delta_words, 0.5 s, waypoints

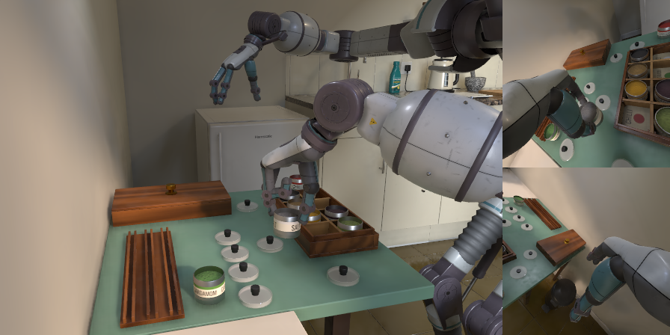R -41 143 1303, 0 100 0, -83 -1 -56, 119, tips 21 -14 152, 30 130 154, 6 130 155. L 68 307 756, -1 100 0, 82 1 -58, 30, tips 21 -22 153, 22 -91 154, 9 -54 82. Base. Camera 1196, 0 28 96, 100 1 0

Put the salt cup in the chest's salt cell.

R right 0t500500500i500500500m500500500 L right 38 up 6 away 110 ccw 2 close 15t501489498i501510499m500499497 B500500500
